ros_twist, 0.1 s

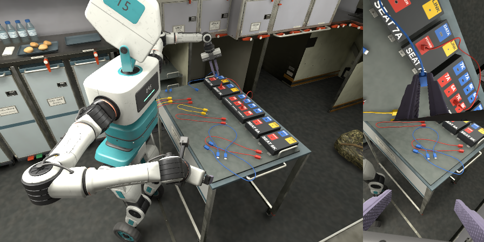R 429 -228 1068, 6 62 -78, 99 -10 0, 128. L 306 679 988, 36 0 -93, 88 33 34, 15. Base. Camera 556 -713 1728, -26 72 -64, 94 35 1

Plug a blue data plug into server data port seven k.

right_twist: {linear: {x: 0.000, y: 0.000, z: 0.000}, angular: {x: 0.00, y: 0.00, z: 0.00}}
right_gripper: {position: 0.128}
left_twist: {linear: {x: 0.184, y: -0.016, z: -0.003}, angular: {x: 1.24, y: -0.33, z: -0.80}}
left_gripper: {position: 0.000}
cmd_vel: {linear: {x: 0.000, y: 0.000}, angular: {z: 0.00}}
